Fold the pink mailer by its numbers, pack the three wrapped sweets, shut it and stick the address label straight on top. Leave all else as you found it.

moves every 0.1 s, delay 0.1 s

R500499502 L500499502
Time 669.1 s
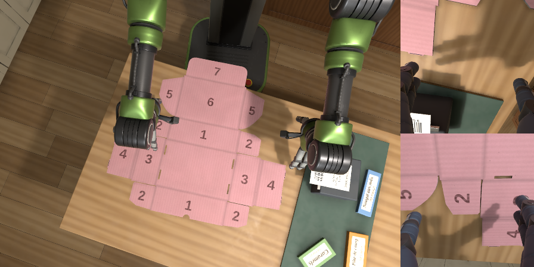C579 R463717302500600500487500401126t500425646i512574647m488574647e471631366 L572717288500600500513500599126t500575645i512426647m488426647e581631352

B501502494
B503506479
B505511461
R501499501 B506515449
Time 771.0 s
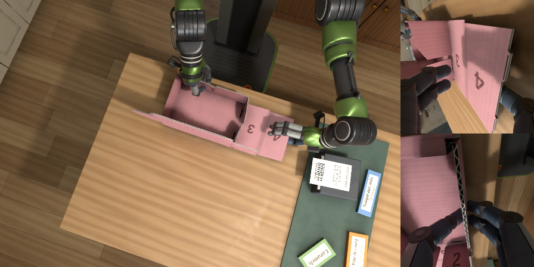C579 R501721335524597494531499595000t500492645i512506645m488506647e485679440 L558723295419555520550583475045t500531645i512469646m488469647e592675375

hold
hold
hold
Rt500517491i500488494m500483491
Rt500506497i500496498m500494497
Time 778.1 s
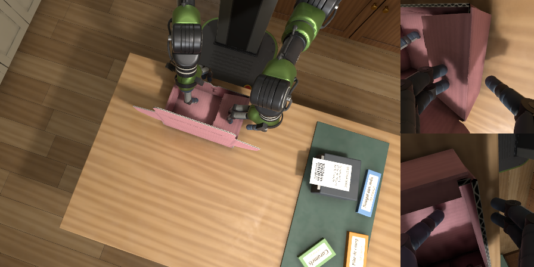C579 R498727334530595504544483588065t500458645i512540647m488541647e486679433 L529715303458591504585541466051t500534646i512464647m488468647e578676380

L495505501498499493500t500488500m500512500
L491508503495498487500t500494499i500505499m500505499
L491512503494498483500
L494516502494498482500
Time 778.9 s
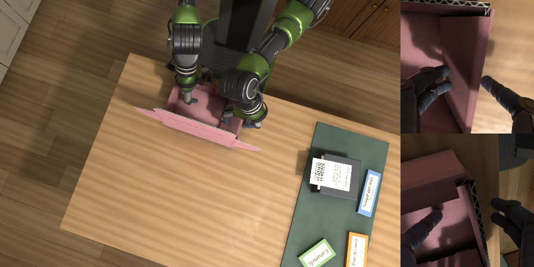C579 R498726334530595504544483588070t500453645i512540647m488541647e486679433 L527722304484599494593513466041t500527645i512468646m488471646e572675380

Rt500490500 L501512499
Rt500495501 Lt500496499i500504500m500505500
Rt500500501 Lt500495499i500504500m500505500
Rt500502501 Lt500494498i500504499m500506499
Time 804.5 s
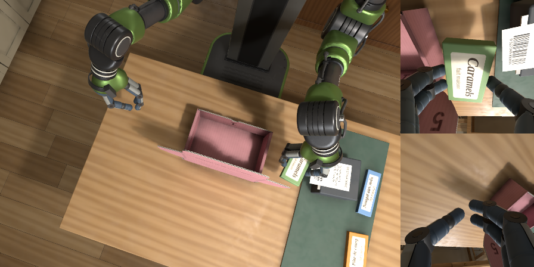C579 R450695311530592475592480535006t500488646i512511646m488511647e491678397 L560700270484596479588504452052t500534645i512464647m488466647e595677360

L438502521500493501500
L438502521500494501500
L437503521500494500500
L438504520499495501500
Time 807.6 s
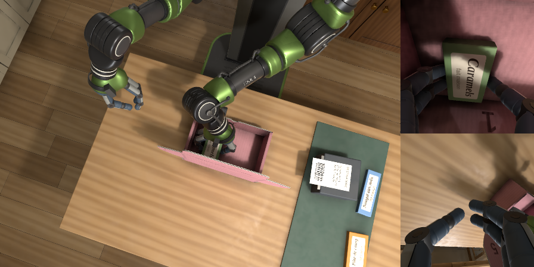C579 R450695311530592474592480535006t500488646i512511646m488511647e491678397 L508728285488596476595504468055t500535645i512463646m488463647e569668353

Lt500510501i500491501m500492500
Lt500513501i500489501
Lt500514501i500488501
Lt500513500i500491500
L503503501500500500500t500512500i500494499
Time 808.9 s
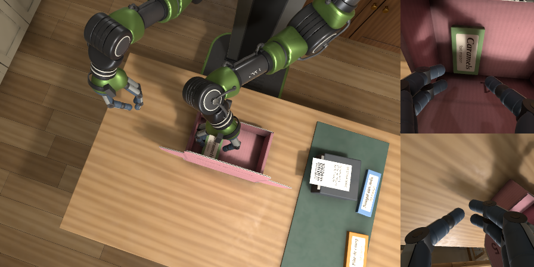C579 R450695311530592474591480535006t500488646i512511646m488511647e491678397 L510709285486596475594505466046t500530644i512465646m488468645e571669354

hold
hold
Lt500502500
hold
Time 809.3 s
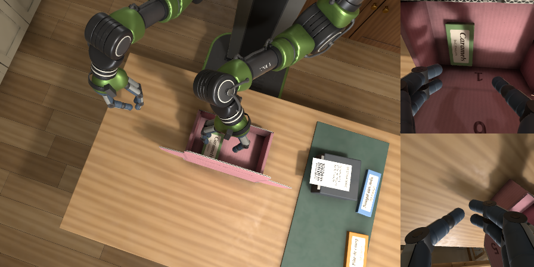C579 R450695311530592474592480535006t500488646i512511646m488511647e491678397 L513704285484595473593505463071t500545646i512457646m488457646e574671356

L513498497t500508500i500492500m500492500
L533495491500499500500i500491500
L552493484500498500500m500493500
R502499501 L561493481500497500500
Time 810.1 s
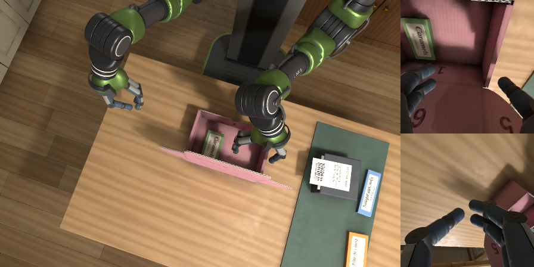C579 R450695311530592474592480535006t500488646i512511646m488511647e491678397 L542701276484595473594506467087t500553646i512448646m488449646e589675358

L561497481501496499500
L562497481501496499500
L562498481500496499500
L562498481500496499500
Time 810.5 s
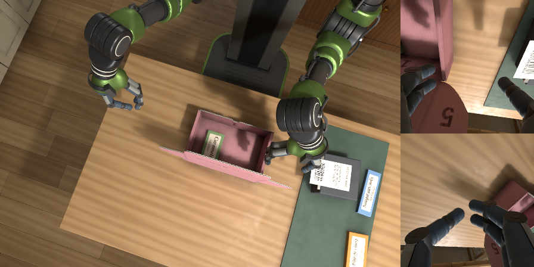C579 R450695311530592474591480535006t500488646i512511646m488511647e491678397 L564700269486595474596506472087t500553646i512448646m488448646e595677359

L561498480500496499500
L560499479500496499500
L557501473500495499500
L551502465500495499500
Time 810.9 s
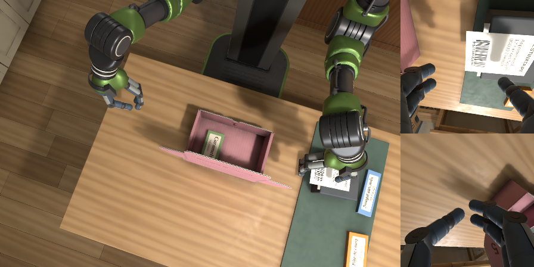C579 R450695311530592474592480535006t500488646i512511646m488511647e491678397 L586699261488596473597505476087t500553646i512448646m488448646e600676356

L544503456501495499500
L537505450501496499500
L531506446500496499500
L526507443500496499500
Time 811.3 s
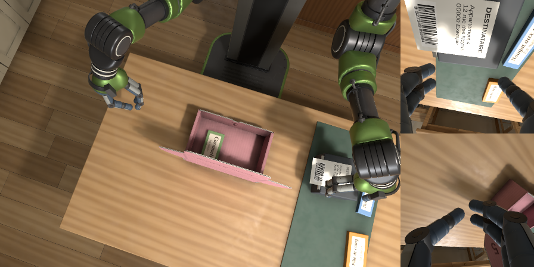C579 R450695311530592474592480535006t500488646i512511646m488511647e491678397 L600701247490596474598505481087t500553646i512448646m488448646e601673346

L521507442500496499500
L518507440500496499500
L515508440500496499500
L514508439499496500500
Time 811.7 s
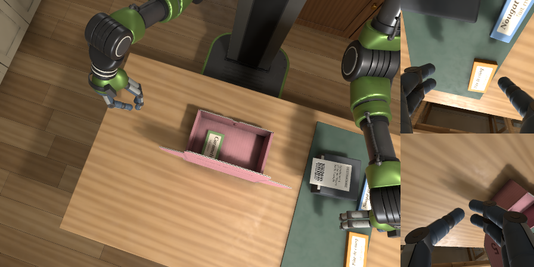C579 R450695311529592474592480535006t500488646i512511646m488511647e491678398 L609704226492596475599505486087t500553646i512448646m488448646e602664328

L510507451499496500500
L505503472
L501500491
hold
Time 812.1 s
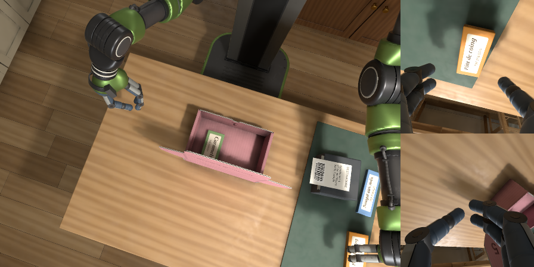C579 R450695311529592475592480535006t500488646i512511646m488511647e492678398 L613707208493597475599505491087t500553646i512448646m488448646e603650310

hold
hold
hold
hold
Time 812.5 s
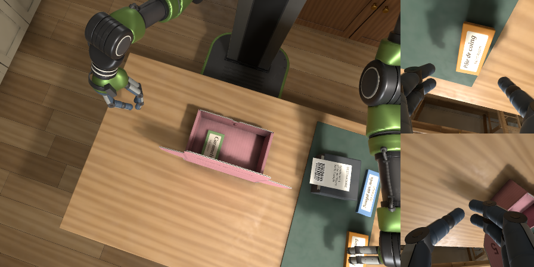C579 R450694311530592474592480535006t500488646i512511646m488511647e492678398 L613707207493596474599504491087t500553646i512448646m488448646e603650310

L499499500
hold
hold
hold
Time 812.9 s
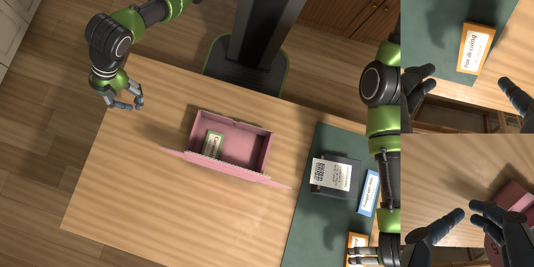C579 R450695311529592474592480535006t500488646i512511646m488511647e492678398 L613707207493596474599504491087t500553646i512448646m488448646e603650310

L503517501500506500500
L505534500500510500500
L506545500500510500500
L504542499500507500500
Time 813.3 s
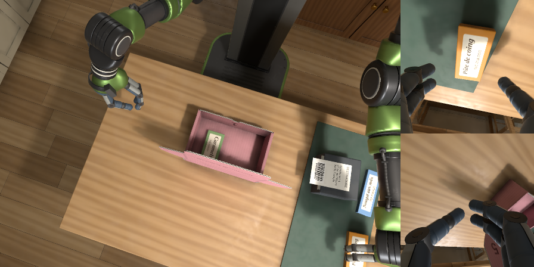C579 R450695311530592474592480535006t500488646i512511646m488511647e492678398 L614716207491596475598504482087t500553646i512448646m488448646e604650310

L502534500
L500525502
L500513502
hold
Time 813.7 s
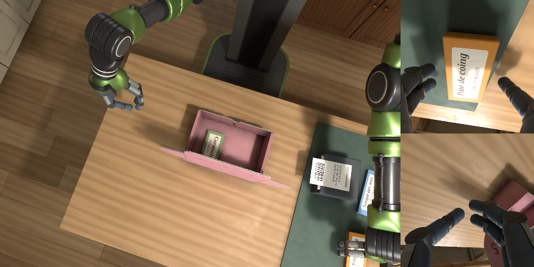C579 R450695311529592475592480535006t500488646i512511646m488511647e492678398 L615727206490597476598504479087t500553646i512448646m488448646e605646307

hold
hold
hold
Lt500492500i500509500m500509500
Lt500488500i500513500m500512500
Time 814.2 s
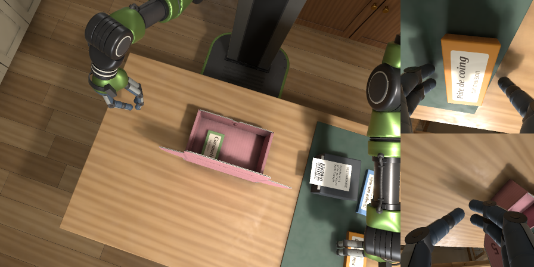C579 R450695311529592474592480535006t500488646i512511646m488511647e492678398 L615727206490597476598505479086t500552646i512448646m488450647e605646306

Lt500488500m500512500
Lt500488500i500513501m500512500
Lt500488500i500513501m500512500
Lt500495500i500512500m500506500
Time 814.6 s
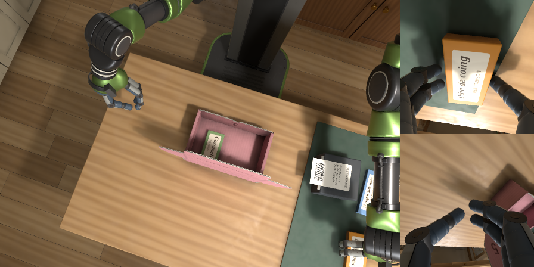C579 R450695311530592474592480535006t500488646i512511646m488511647e492678398 L614727206490596476598505479059t500538646i512459647m488464647e605646306

Lt500499500i500507500m500501500
Lt500496499i500500499m500502500
Lt500492498i500499500m500505499
Lt500491498i500501500m500507499
L500493502t500491499i500504501m500508499
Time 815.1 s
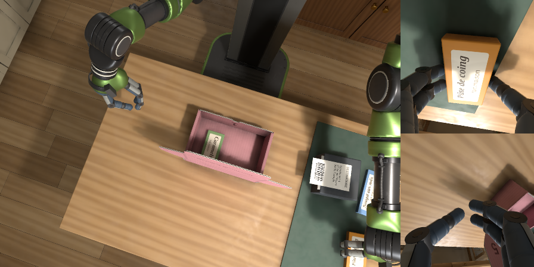C579 R450695311530592475592480535006t500488646i512511646m488511647e492678398 L615727206490596476598505479056t500536645i512462646m488465647e605646306

L500480502i500505500
L499462502
L499446502i500504500m500509499
L497442509
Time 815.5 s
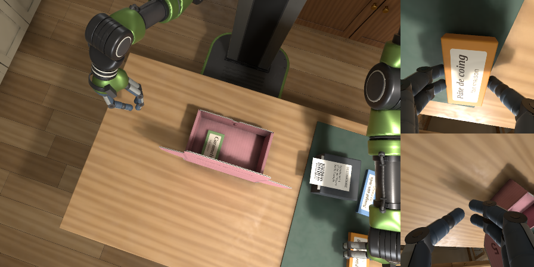C579 R451695311529592475592480535006t500488646i512511646m488511647e492678398 L615719206490597476598504479053t500535645i512464647m488465647e605650310

L495449521500501500500
L490464537
L485478551500502500500
L480488559
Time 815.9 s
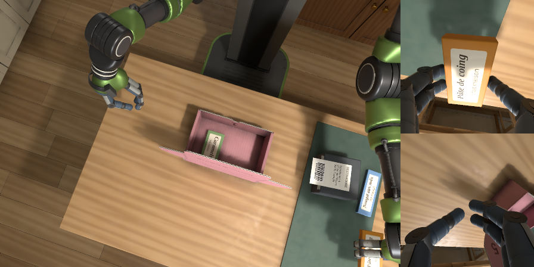C579 R450695311529592475592480535006t500488646i512511646m488511647e492678398 L612702215490596475597504478053t500535645i512464647m488465647e603660321

L478493563
L476495562500502501500
L474497561
L471498559501502501500
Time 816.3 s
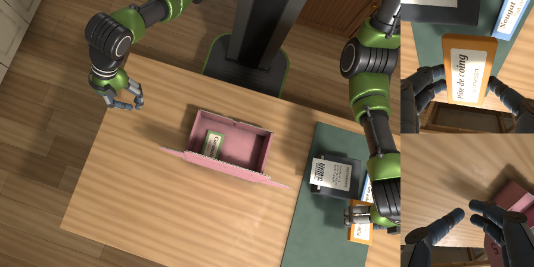C579 R450695311530592475592480535006t500488646i512511646m488511647e491678398 L604700236489596475597504476053t500535645i512464647m488465647e601671340

L468499557
L462499552501502500500
L455499545
L448500537501502500500
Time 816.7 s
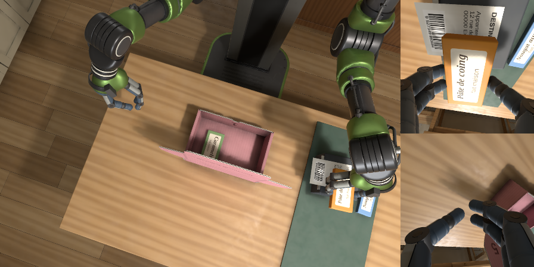C579 R450695311529592475592480535006t500488646i512511646m488511647e491678397 L592699256489596475596505474053t500535645i512464647m488465647e600676354

L443501529501502500500
L440502523
L438502521500502500500
L438502520500502501500
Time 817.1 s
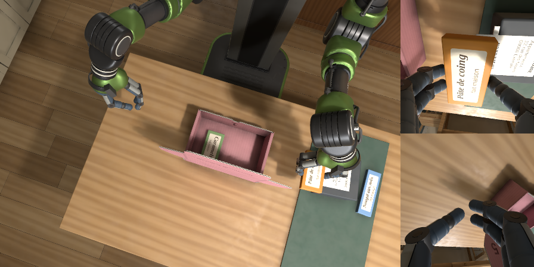C579 R450695311530592475592480535006t500488646i512511646m488511647e491678397 L574700265489596476596504472053t500535645i512464647m488465647e596676357

L439502521500502501500
L439503521500502501500
L439504521500502500500
L439505520499503500500
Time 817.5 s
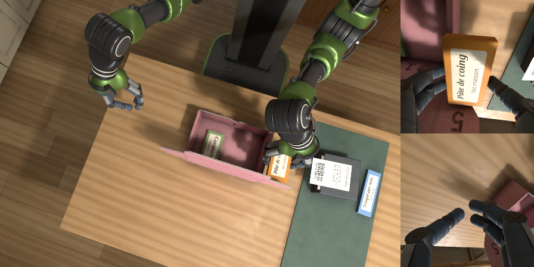C579 R450695311529592475592480535006t500488646i512511646m488511647e491678397 L548701273488596476595504470053t500535645i512464647m488465647e588675356

L439505520498503501500
L451504517498503502500
L472502511
L491500504500501501500
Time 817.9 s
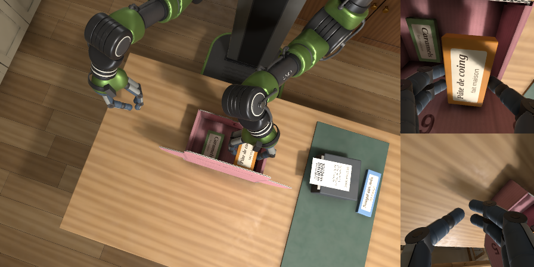C579 R450695311530592475592480535006t500488646i512511646m488511647e491678397 L529703279487596474594504467053t500535645i512464647m488465647e581673356

hold
L502499500
hold
hold
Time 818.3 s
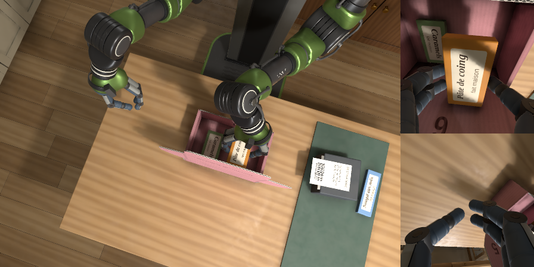C579 R450695311530592474592480535006t500488646i512511646m488511647e491678397 L527703280486596475594504466053t500535645i512464647m488465647e580673355

hold
L502499501
hold
hold
hold
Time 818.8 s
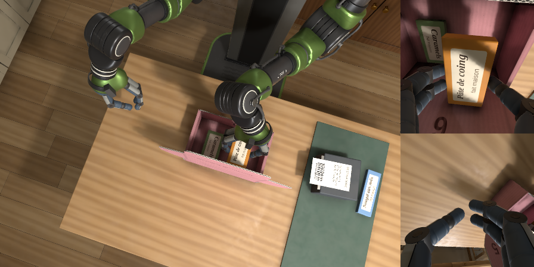C579 R450695311530592474592480535006t500488646i512511646m488511647e491678398 L527703280486596475594504466053t500535645i512464647m488465647e580673356

L501514501501499499500
L500530501502498499500
L500541501
L500542500501499500500
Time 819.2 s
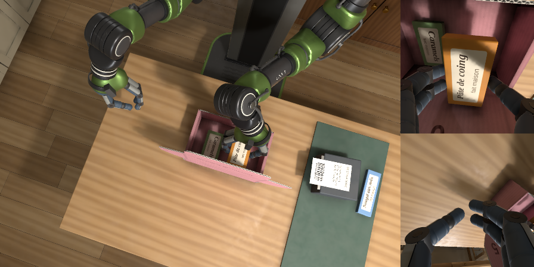C579 R450695311530592474592480535006t500488646i512511646m488511647e491678398 L527710280488596476595504468053t500535645i512464647m488465647e581673356

L501540501
L502536501
L502528501
L502519501
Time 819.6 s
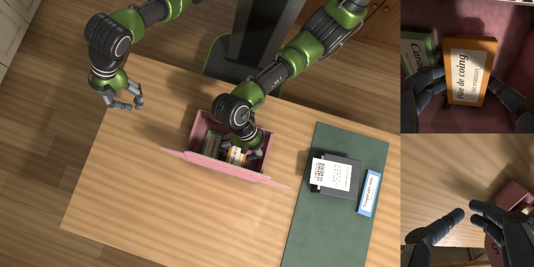C579 R450695311530592474592480535006t500488646i512511646m488511647e491678397 L527725280488596477595504468053t500535645i512464647m488465647e581673356

L501510501
hold
L501501501
hold
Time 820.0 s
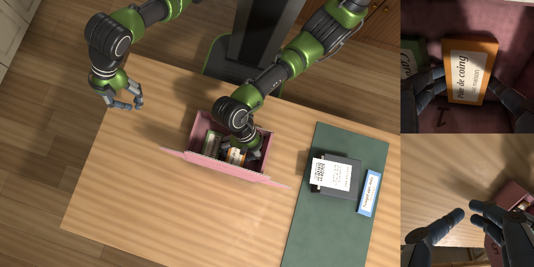C579 R450695311530592474592480535006t500488646i512511646m488511647e491678397 L527728280488596476595504468053t500535645i512464647m488465647e582673357

hold
Lt500496499i500502499m500504499
Lt500501500i500501500m500501500
Lt500502500i500498500m500498500
Lt500503500i500497500m500497500
Lt500504500i500495500m500496500
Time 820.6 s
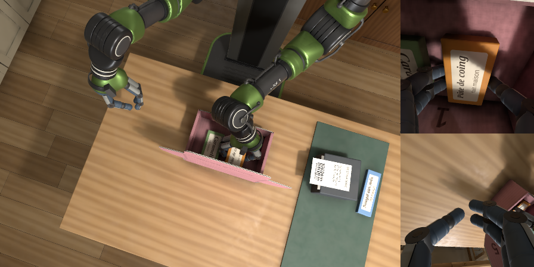C579 R450695311530592474592480535006t500488646i512511646m488511647e491678397 L527728280488596476595504468055t500536645i512464646m488464647e581673356

Lt500509500i500491500m500493500
Lt500512500i500489500m500493500
Lt500512500i500489500
Lt500510500
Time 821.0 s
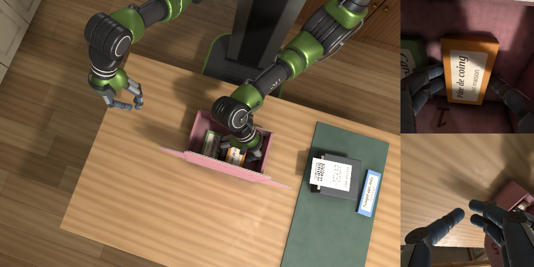C579 R450695311530592474592480535006t500488646i512511646m488511647e491678397 L527728280488596476595504468067t500542645i512457646m488458647e581673356

Lt500508500i500499500
L502494501t500505500i500502500
L502481501i500503500
L501465500t500498500i500503500
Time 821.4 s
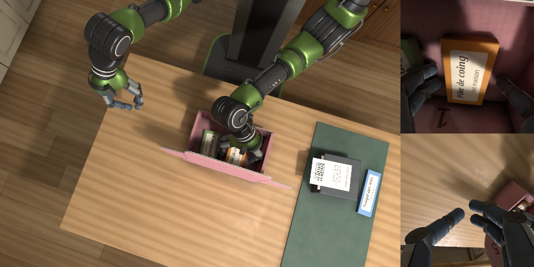C579 R450695311530592474592480535006t500488646i512511646m488511647e491678397 L527727280488596476595504468080t500551645i512452646m488456647e582673357

L501453501t500495500
L506448501
L516449500499501500500
L519460499t500498500
